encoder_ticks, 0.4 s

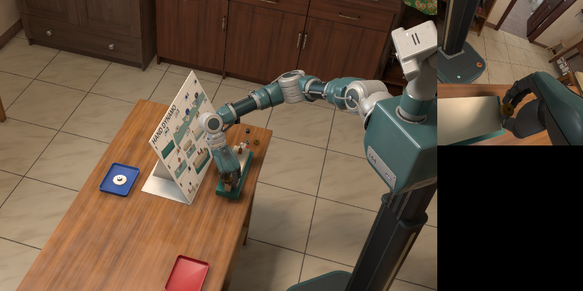R joints 12 61 -22 83 97 -87 -106, 386 -359 89, 1 -1 -100, -27 96 -1, 17, tips 14 32 124, 24 63 125, 6 63 125, -10 43 56, -22 42 51. Torso joints 803. Base. Camera 969 752 1481, -31 -64 -70, -92 38 6
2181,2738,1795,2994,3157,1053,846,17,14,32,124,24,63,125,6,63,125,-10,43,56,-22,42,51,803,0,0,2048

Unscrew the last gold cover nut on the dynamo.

2099,2764,1853,3036,3183,1162,974,20,15,30,124,24,66,125,6,64,125,-10,44,55,-22,42,51,803,0,0,2048
